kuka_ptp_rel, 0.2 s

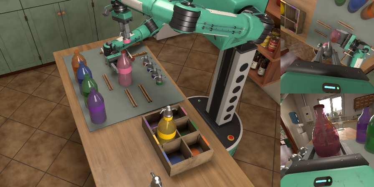R joints 30 26 -31 80 -53 71 -86, 601 -81 114, -6 100 4, 100 6 1, 79. L joints 110 -1 -99 71 -69 101 84, 582 -79 323, -6 22 -97, 24 -95 -22, 27. Torso joints 701. Base. Camera 980 984 1055, -28 -64 -71, -91 42 -2

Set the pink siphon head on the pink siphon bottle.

R: PTP_REL {A1 0.00, A2 -0.01, A3 -0.04, A4 0.08, A5 -0.06, A6 -0.08, A7 0.05}
R: GRIP(69.2)
L: PTP_REL {A1 -1.56, A2 -3.07, A3 -0.90, A4 -4.12, A5 -0.68, A6 -0.45, A7 0.12}
L: GRIP(16.8)
